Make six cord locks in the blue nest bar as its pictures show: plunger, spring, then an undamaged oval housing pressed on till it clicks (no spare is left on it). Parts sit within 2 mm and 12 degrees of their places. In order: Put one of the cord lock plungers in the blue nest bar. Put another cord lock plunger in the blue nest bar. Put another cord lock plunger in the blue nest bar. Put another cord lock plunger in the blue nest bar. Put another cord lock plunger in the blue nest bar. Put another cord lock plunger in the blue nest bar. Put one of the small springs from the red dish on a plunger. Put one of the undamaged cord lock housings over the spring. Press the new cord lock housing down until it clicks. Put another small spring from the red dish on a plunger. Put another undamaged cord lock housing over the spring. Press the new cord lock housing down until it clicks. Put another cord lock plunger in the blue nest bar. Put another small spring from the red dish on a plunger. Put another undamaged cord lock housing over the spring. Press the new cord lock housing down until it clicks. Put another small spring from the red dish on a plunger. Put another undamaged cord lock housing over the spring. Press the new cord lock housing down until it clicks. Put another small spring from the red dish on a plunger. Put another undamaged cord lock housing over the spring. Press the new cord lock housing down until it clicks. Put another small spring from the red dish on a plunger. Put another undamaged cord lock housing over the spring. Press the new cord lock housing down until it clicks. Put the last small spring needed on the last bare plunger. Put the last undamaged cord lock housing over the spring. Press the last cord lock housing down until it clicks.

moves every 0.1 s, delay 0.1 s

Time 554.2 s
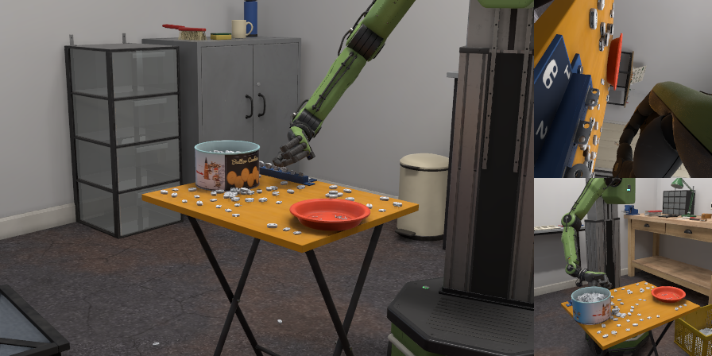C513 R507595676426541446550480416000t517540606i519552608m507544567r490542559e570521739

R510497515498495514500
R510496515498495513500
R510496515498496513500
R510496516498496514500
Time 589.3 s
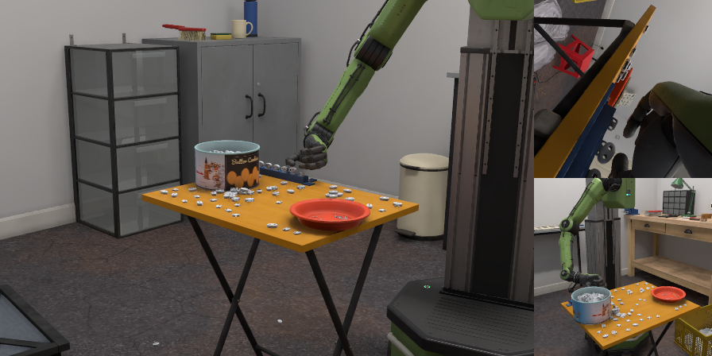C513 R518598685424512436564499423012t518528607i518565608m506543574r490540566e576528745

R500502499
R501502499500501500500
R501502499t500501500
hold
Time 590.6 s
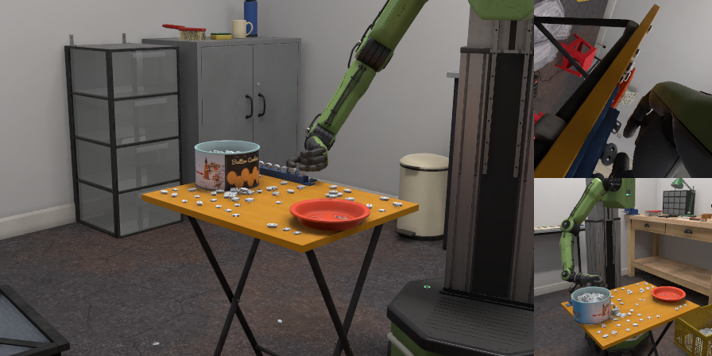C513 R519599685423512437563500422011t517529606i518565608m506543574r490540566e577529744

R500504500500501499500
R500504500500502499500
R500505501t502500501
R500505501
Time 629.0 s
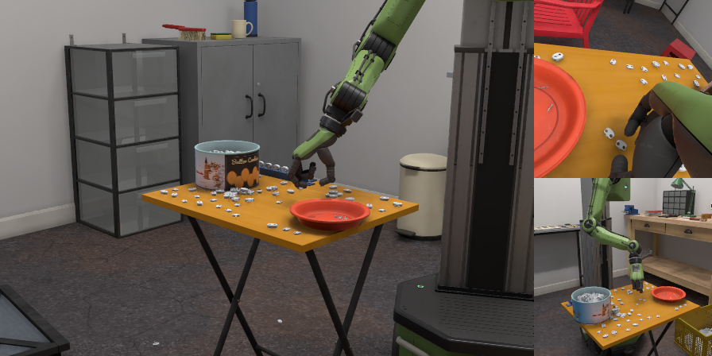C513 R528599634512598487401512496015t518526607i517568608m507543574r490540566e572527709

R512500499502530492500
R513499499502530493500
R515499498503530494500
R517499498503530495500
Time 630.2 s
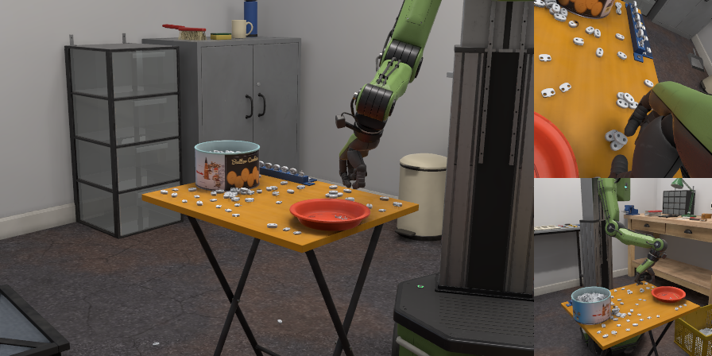C513 R551599630504599485479516596015t518526607i517568608m507543574r490540566e583531679

R522499494507523504500
R516498495505516503500
R509499498503508502500
R503500499
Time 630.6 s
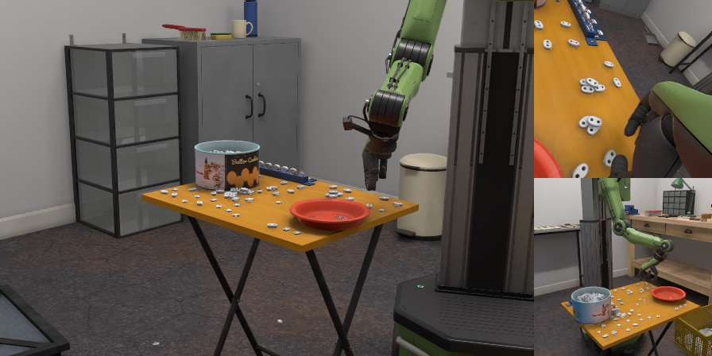C513 R559599628495600494508507599015t518526607i517568608m507543574r490540566e587529670

hold
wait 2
R500500500500500500500
R500502500
R500508500e500508500
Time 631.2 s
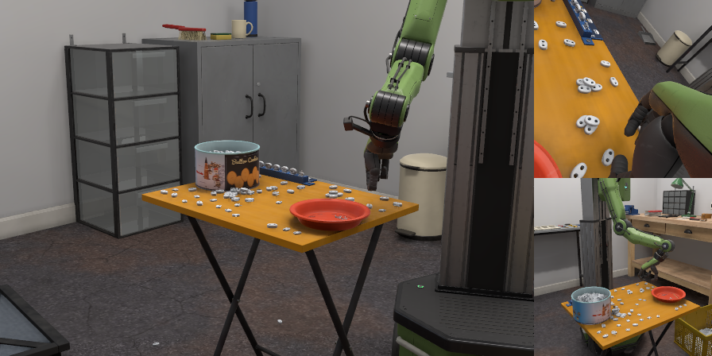C513 R560599628495600494509506599015t518526607i517568608m507543574r490540566e588529669

R501513500e500515500
R501513500e500516501
R500507500e500508500
hold
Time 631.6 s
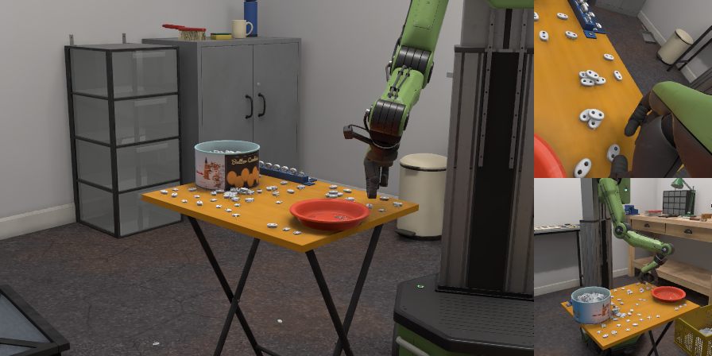C513 R560604628495600494509506599015t518526607i517568608m507543574r490540566e588534669

hold
R500502500
R500504500
R500503500
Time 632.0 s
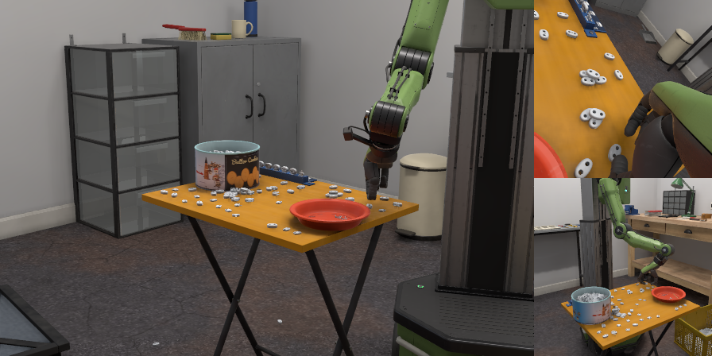C513 R560605628495600494509506599015t518526607i517568608m507543574r490540566e588534669

hold
hold
R500500500
R500505500e500505500
R500511500e500512500
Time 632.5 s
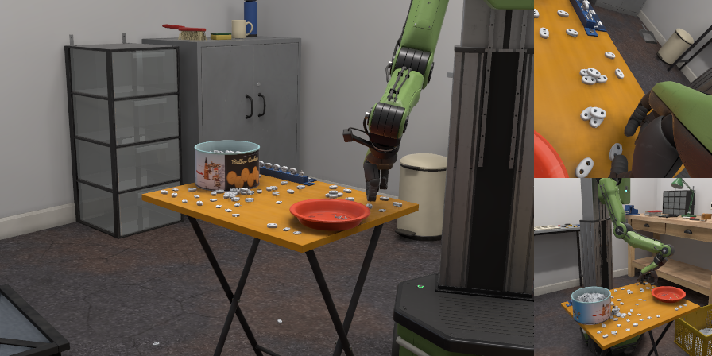C513 R560605628495600494509506599015t518526607i517568608m507543574r490540566e588534668

R500514500e500515500
R500511500e500512500
hold
hold
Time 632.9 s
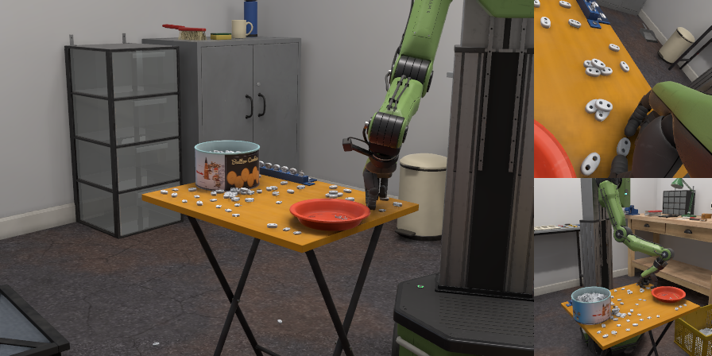C513 R560610628495600494509506599015t518526607i517568607m507543574r490540566e588539669

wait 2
Rt500503500i500498501
Rt500505500i500496501
Ri500495500
hold
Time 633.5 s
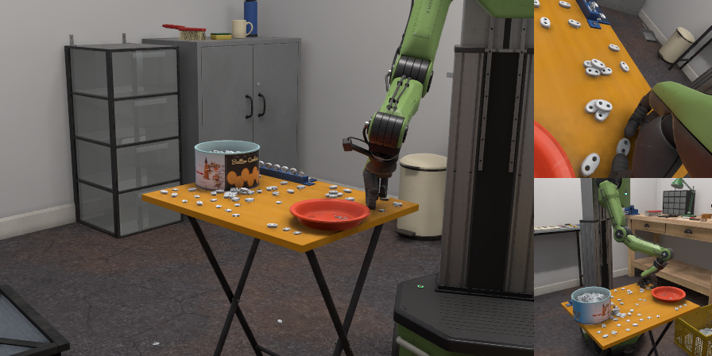C513 R560610628495600494509506599012t518528607i517566608m507543574r490540566e588539669

Rt500502500
Rt500501498i501496498r500500499
Rm500500498r500500498
Rt500502498i501495499
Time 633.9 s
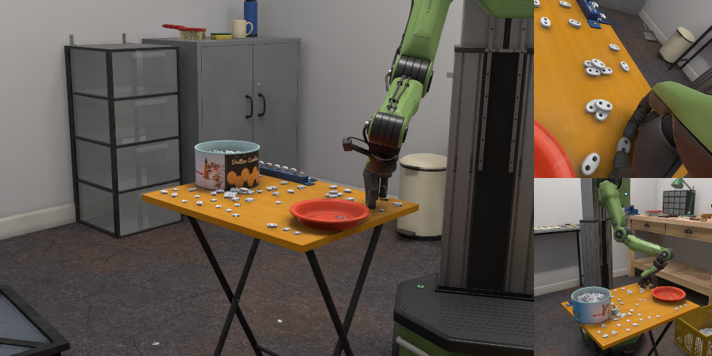C513 R560610628495600494509506599008t518530606i518563607m507543574r490540566e588539669

Rt500503499m500500498r500500498
Rt500504499m500500498r500501498
Rt501505498i501494498m500500498r500501498
Rt501506497i501493497m500500497r500501498
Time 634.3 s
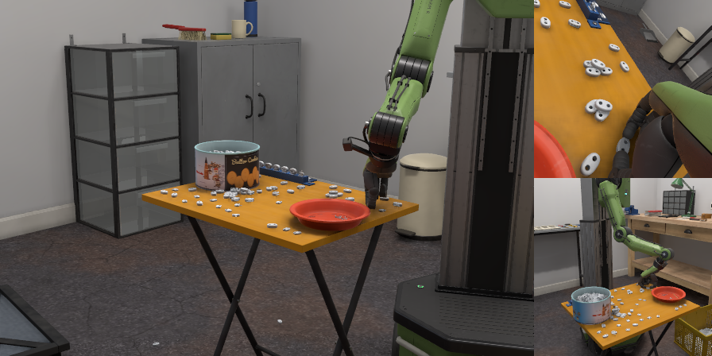C513 R560610628495600494509506599008t518530606i518563608m507543571r490541563e588539669

R500497500t501507497i501492497m500500497r500500497e500496499
R500490500t500507497m500500497r500500497e500489499
R500483500m500500497e500482499
R500482500t500506498i501493497m500500497r500501497e500481499
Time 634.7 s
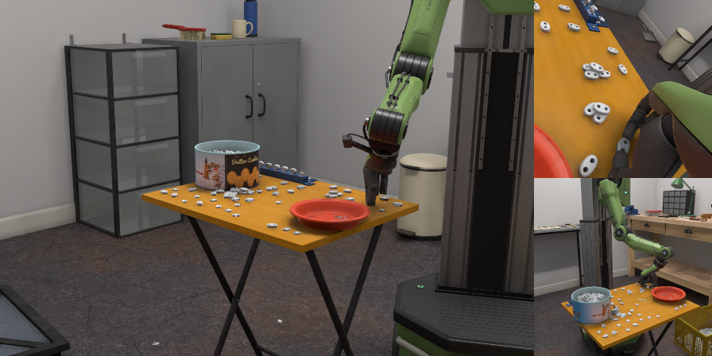C513 R560607628495600494509506599008t518530607i518562608m507543567r490541560e588537669

R500487500t500505498i501494497m500500497e500487499
Rt500504498i501495498m500501498
Rt500503498i501496498
Rm500501501
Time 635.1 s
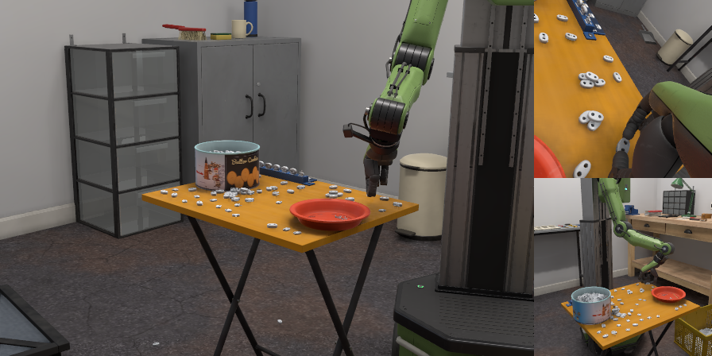C513 R560603628495600494509506599008t518530607i518562608m507544564r490542557e588532668

Rt500502498m500500502r500500501
Rt500502499i500497499m500500502r500500502
Rm500500502r500499502 B500500497
Rm500500502r500499502 B500500484
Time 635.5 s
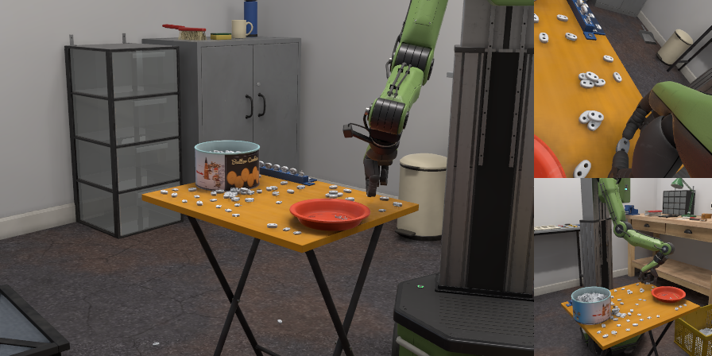C513 R560603628495600494509506599008t518530607i518562608m507544566r490542558e588532668

B500500466
R500500501 B500500452
Rt500501499m500500501r500500501 B500500448
R500500501 B500500455
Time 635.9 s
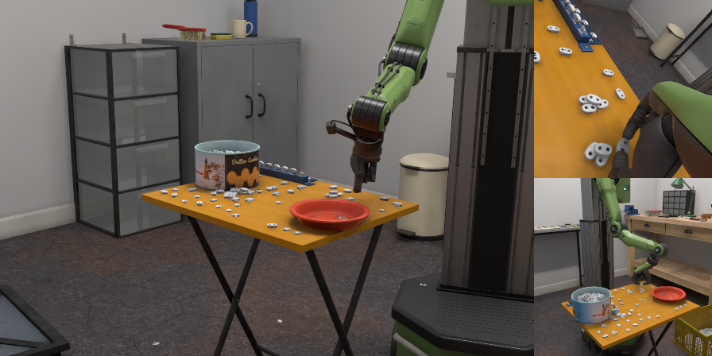C513 R552603639495600495519506598008t518530607i518562608m507544567r490541560e585532675

Rr500500501 B500500472
Rm500500501
R501499498r500500501
hold
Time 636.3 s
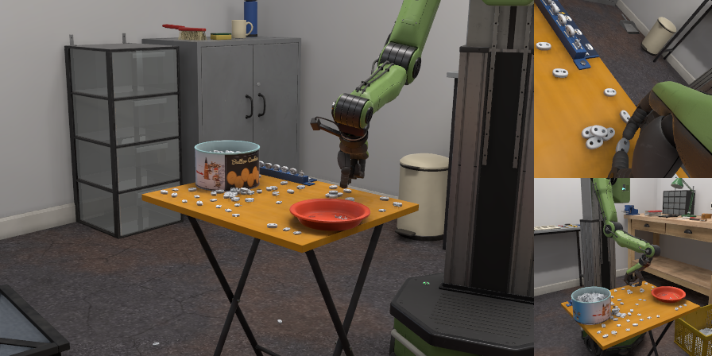C513 R548603647494600495526506596008t518530607i518562608m507544569r490541561e583532682

R500500500
hold
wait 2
R498500501499498500500
R495499502498496499500
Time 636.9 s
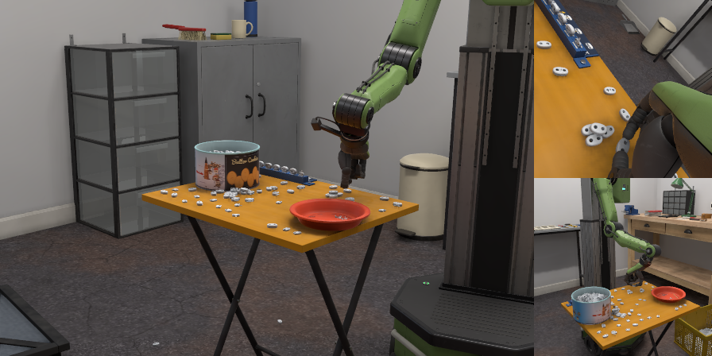C513 R548603646494600495526506596008t518530607i518562608m507544569r490541562e583532681

R492498503498493499500
R490498503497491498500
R488497504496489498500
R486496504496487498500
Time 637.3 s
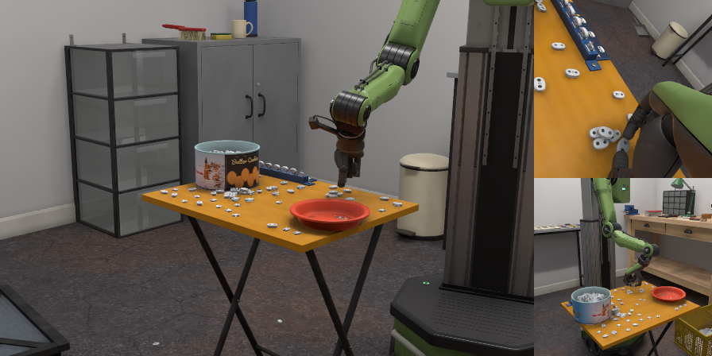C513 R545602647497600491517509598008t518530607i518562608m507544569r490541562e582532684

R486496505496486498500
R486496505496485499500
R486497505496485499500
R486498505497485499500
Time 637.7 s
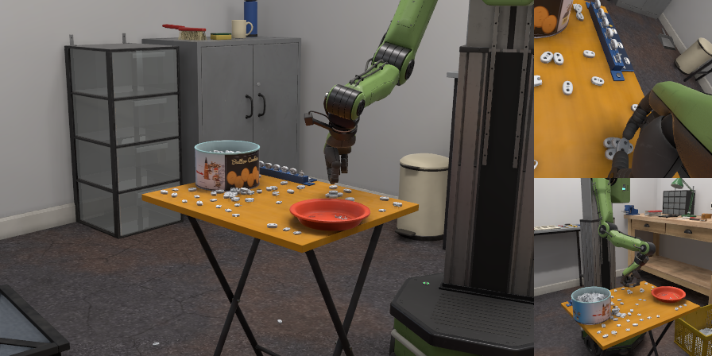C513 R540601649501599485497515599008t518530607i518562608m507544569r490541562e580533690

R486498504497484500500
R487498505497484500500
R487498505497483500500
R487498504497483500500
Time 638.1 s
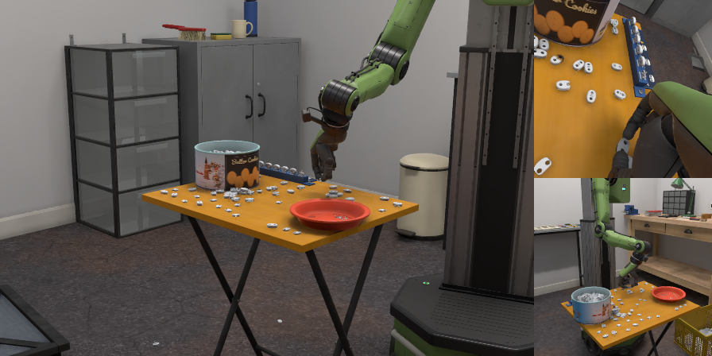C513 R534600651506598482474519595008t518530607i518562608m507544569r490541562e578533696

R487499504498483501500
R488499504498483501500
R488499504498482502500
R488498503498482502500
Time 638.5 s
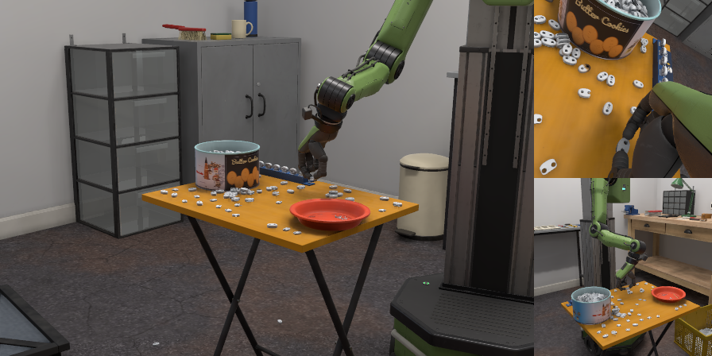C513 R529599652511598481451522584008t518530607i518562608m507544569r490541562e576533702

R488500503499482502500
R488500502499481503500
R489500502499481503500
R490500502499482503500
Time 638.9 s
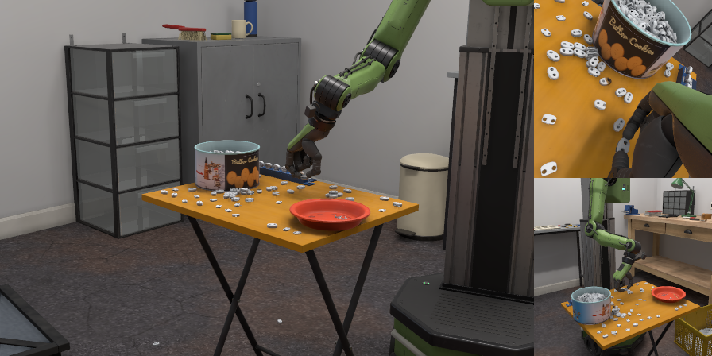C513 R523599654513597482429522567008t518530607i518562608m507544569r490541562e574532708

R490500502499482504500
R491500502499481504500
R491500502500481504500
R491500502500482504500
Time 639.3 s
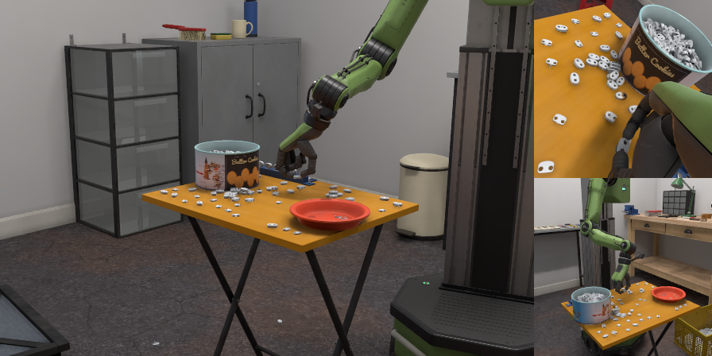C513 R519599655513598484413519545008t518530607i518562608m507544569r490541562e573531714

R492500501500482505500
R492499501500482505500
R492499502501482505500
R493500502501482506500
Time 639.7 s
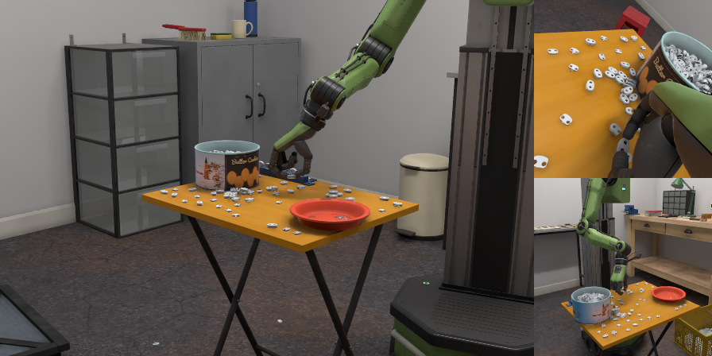C513 R515599655510599488403512520008t518530607i518562608m507544569r490541562e572530719

R493501501501482506500
R493500501501482506500
R494500501501482506500
R495500501501482507500
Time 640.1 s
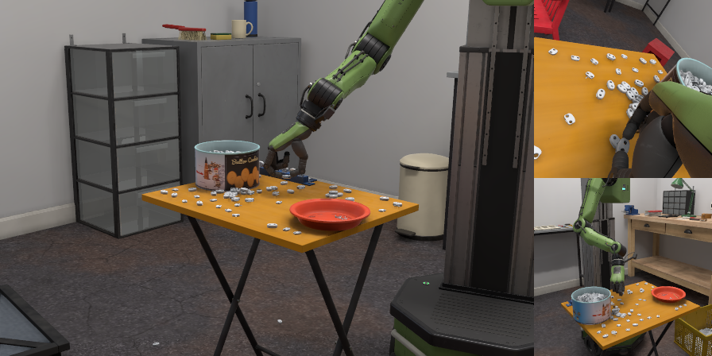C513 R512599656505600492400504493008t518530607i518562608m507544569r490541562e571528724

R495500501501483507500
R495500502501483507500
R496499502501483508500
R496499502501483508500
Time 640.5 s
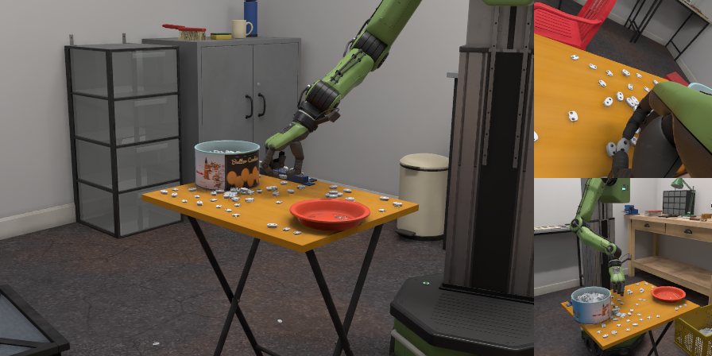C513 R510599657497600494406495467008t518530607i518562608m507544569r490541562e571527728

R496499501501483508500
R497501502501483508500
R497500502501483509500
R498500502501483509500
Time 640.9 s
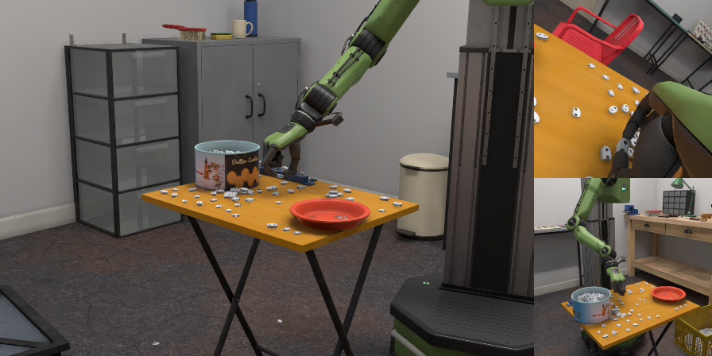C513 R508599657486599494418485444008t518530607i518562608m507544569r490541562e570525732

R498499502502484509500
R498499503502484510500
R499500503501484510500
R500500504501484510500
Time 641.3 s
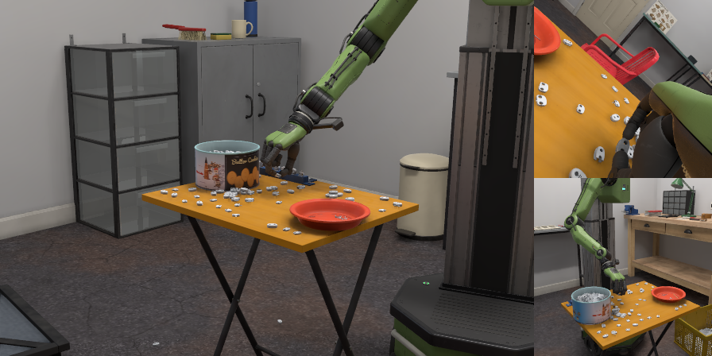C513 R506599658475596492437477426008t518530607i518562608m507544569r490541562e569523735

R500499504501485510500
R500499504501485511500
R501500504501485511500
R501500505501486511500
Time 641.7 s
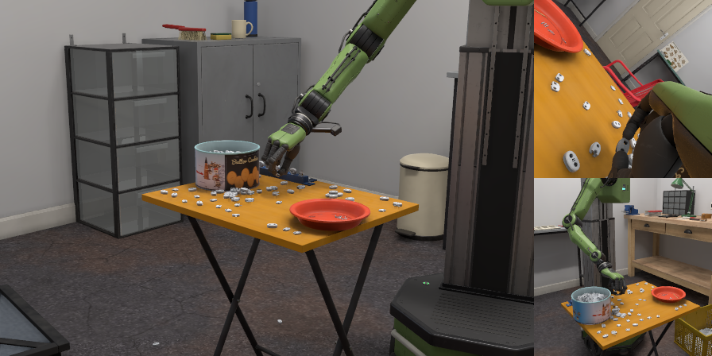C513 R506598660463592486460471413008t518530607i518562608m507544569r490541562e569522737

R501499505501486512500
R502499506501486512500
R503499507500486512500
R503499507500487512500
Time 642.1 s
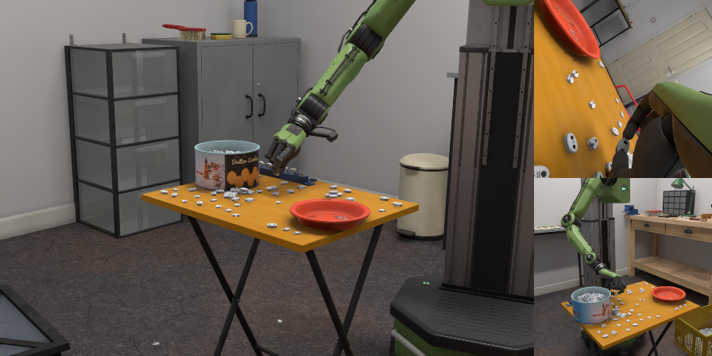C513 R506598662451584479485467407008t518530607i518562608m507544569r490541562e569521739

R503499507501488512500
R504500507501488513500
R505499508500488513500
R505499509500489513500
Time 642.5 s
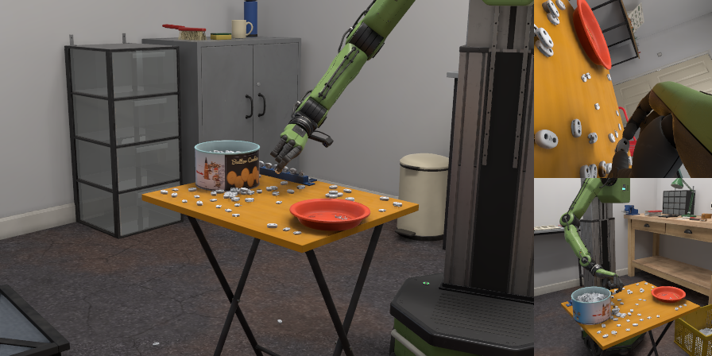C513 R506597664441575469508468406008t518530607i518562608m507544569r490541562e570521741

R505499509500490513500
R505499508500491513500
R506499509500491513500
R507499510499491513500
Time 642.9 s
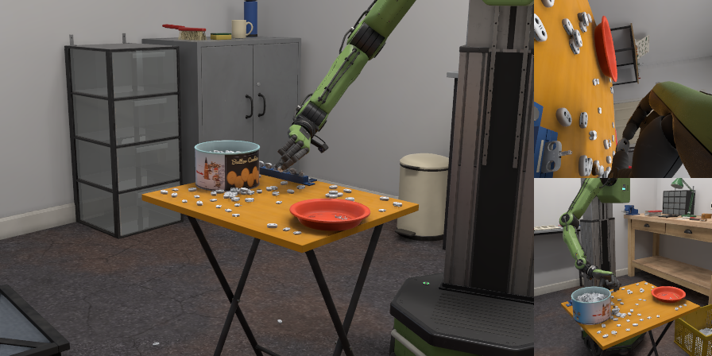C513 R508596668433562460529472409008t518530607i518562608m507544569r490541562e571521742

R507499511499492513500
R507499510499492513500
R507499510499493513500
R508500511499494513500
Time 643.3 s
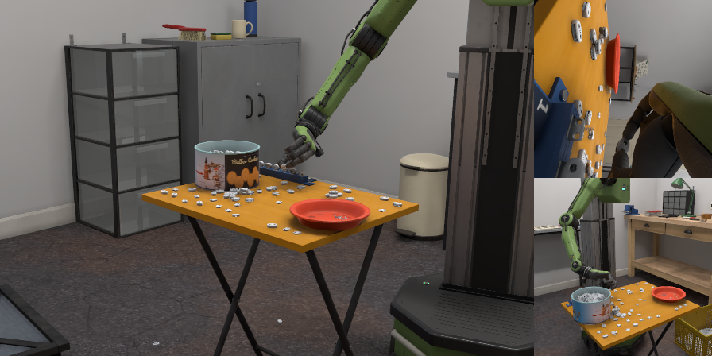C513 R511595671428548450545478413008t518530607i518562608m507544569r490541562e572521743

R509499511499494514500
R509499511499494514500
R510500512499495513500
R510502512499496512500
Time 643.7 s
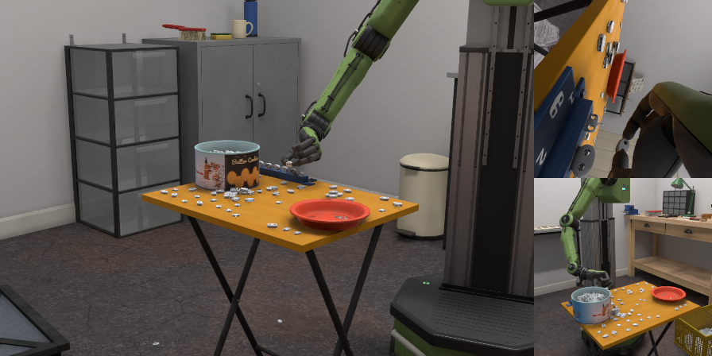C513 R515595676425533443556487418008t518530607i518562608m507544569r490541562e574522744

R511503512499497513500
R511502512499497513500
R511502511499498511500
R509501509499498509500
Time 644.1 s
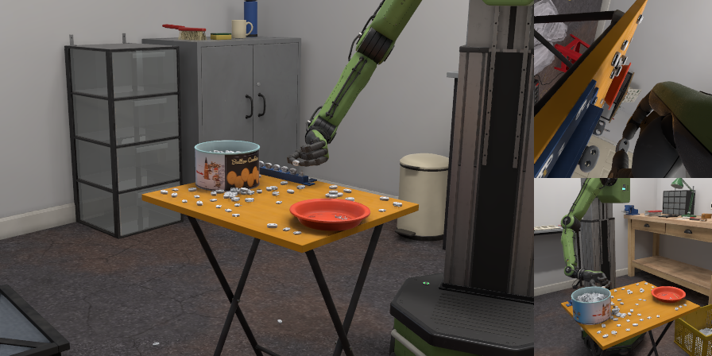C513 R519595681423517439562497421008t518530607i518562608m507544569r490541562e577524743

R507500507500499507500
R505500505500499505500
R503500503500500503500
hold
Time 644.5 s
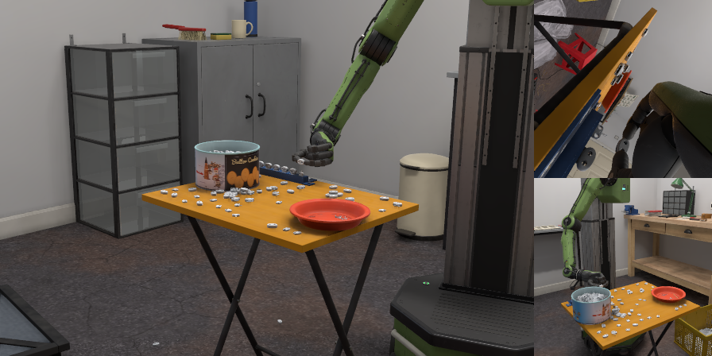C513 R522595684423509437563504423008t518530607i518562608m507544569r490541562e579525743

hold
R500502499500501500500
R500505499499502500500
R501506500499502501500
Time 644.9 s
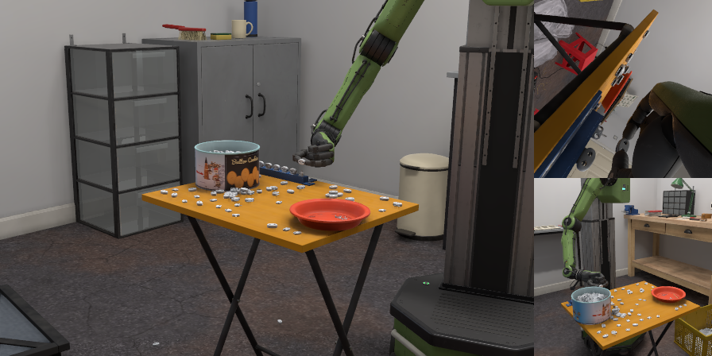C513 R523595684422508437563505423008t518530607i518562608m507544569r490541562e579525742

R501506500500502501500
R500504500
hold
hold
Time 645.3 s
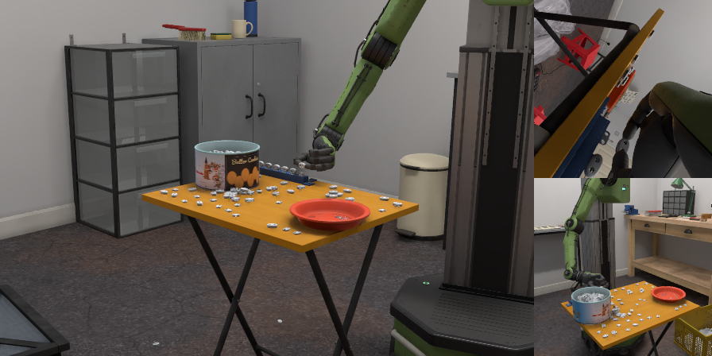C513 R523597684421506439561505421008t518530607i518562608m507544569r490541562e580527739

hold
R500502500
R500507500e500508499
R500512500e500512498
R500511500e500512498
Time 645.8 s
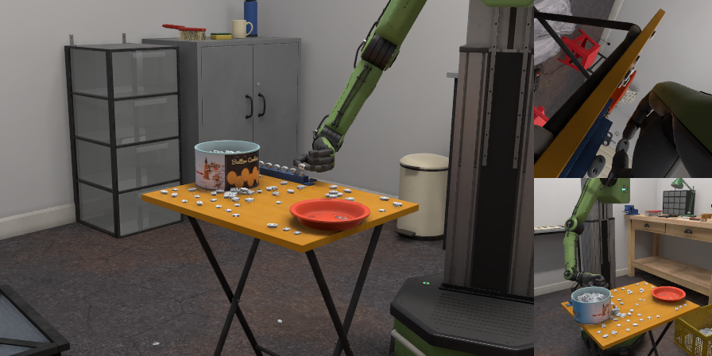C513 R523599684421507439561505421008t518530607i518562608m507544569r490541562e580528739

R500506500
R500501500500500500500
hold
hold
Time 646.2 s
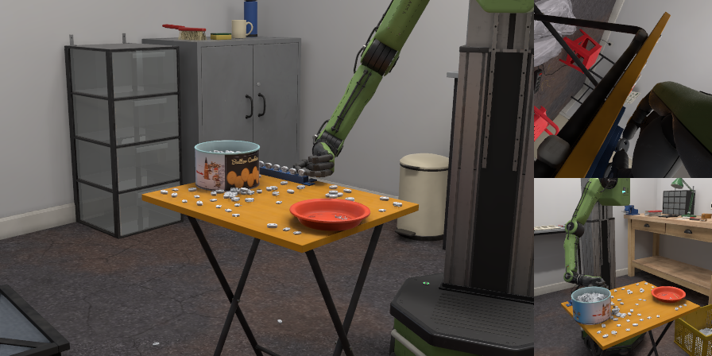C513 R523601684421506440561505421008t518530607i518562608m507544569r490541562e580531739

hold
hold
Rt499501499
Ri500499500
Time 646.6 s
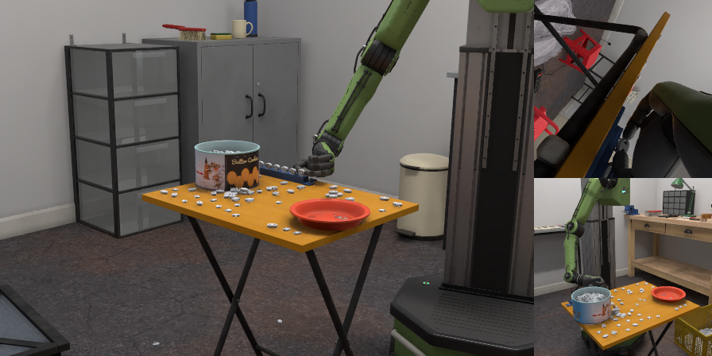C513 R523601684421506440561504421008t518530607i518562608m507544569r490541562e580531739

Rt500499500i500501500
Rt501498500i500502500
Rt501497500i500503499
Rt500498500i500503500
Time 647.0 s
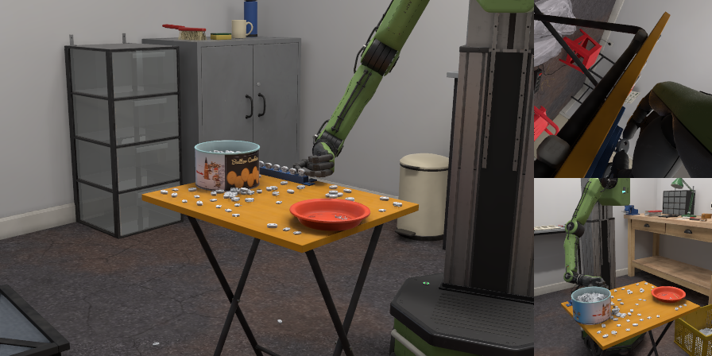C513 R523601684421506440561504421010t518529607i518563608m507544569r490541562e580531739

Rt499500500i500501500m500500503r500499502
R501498500500499500500m500499504r500499503
R501494501500498500500r500499503
R501491501499497500500m500500502r500500502
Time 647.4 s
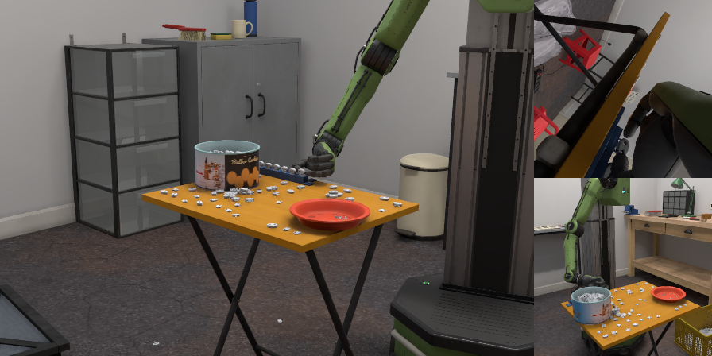C513 R523601684421507439561504421012t517528607i518566608m507544571r490540563e580531739

R502488499498496499500r500500502
R502491499m500500501
hold
R500499500500500500500
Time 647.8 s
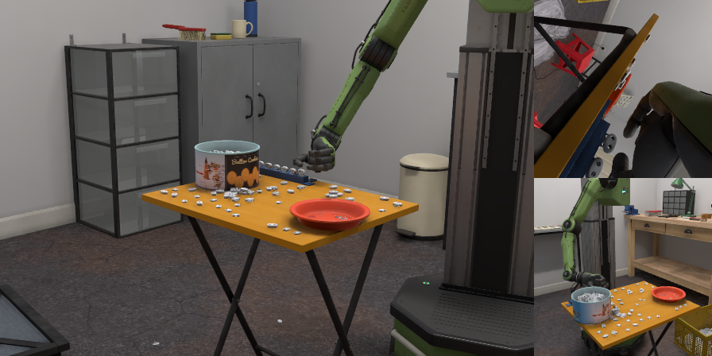C513 R523597684424506436565503424012t517528607i518565608m507544573r490540566e579529743

hold
hold
R501500495
R501499488
R501499488
